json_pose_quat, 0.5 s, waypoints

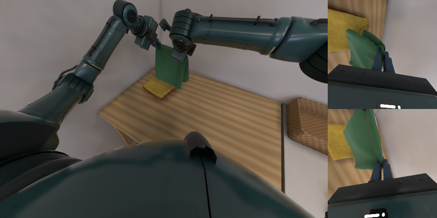R 600 56 1039, 75 2 -66, 63 -31 71, 7. L 662 191 1037, 65 -31 -69, 63 -29 72, 7. Base. Head 14 53. Camera 102 18 1276, 59 15 -79, 25 -97 0
{"right": {"position": [0.600, 0.056, 1.039], "rotation": [0.238, 0.734, 0.539, 0.338], "gripper": 0.007}, "left": {"position": [0.662, 0.191, 1.037], "rotation": [0.333, 0.776, 0.493, 0.208], "gripper": 0.007}, "base": [0.000, 0.000, 0.000], "head": [0.248, 0.919]}

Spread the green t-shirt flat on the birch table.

{"right": {"position": [0.637, 0.064, 1.036], "rotation": [0.255, 0.725, 0.537, 0.347]}, "left": {"position": [0.699, 0.199, 1.033], "rotation": [0.349, 0.770, 0.488, 0.218]}}
